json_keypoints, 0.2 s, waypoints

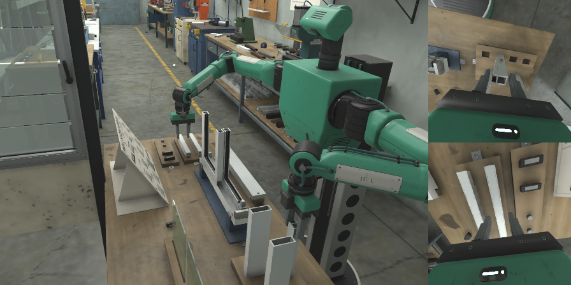R 499 -434 890, 0 0 -100, 100 1 0, 40. L 384 426 997, 0 0 -100, 0 100 0, 44. Base. Camera 800 1012 1577, -27 -86 -44, -96 29 2
{"right": {"points": [499.3, -434.7, 1010.0, 469.7, -434.7, 889.9, 529.2, -434.3, 890.0]}, "left": {"points": [383.7, 426.1, 1116.7, 383.5, 457.8, 996.6, 383.8, 393.9, 996.7]}, "base": [0.0, 0.0, 0.000]}

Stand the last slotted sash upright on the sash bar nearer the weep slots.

{"right": {"points": [499.1, -434.7, 1010.2, 469.5, -434.5, 890.1, 529.1, -434.1, 890.2]}, "left": {"points": [383.4, 424.9, 1093.9, 383.5, 456.9, 973.9, 383.8, 393.0, 973.9]}, "base": [0.1, -0.1, 0.000]}
